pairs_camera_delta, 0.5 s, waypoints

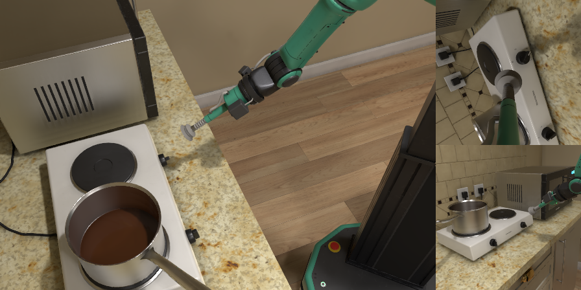R -75 -28 1044, -79 50 34, 60 56 57, 40. Camera 915, -1 -65 -76

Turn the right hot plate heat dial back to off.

position x=+16 y=+11 z=+27 rotation rx=-24.5 ry=+1.4 rz=+6.3
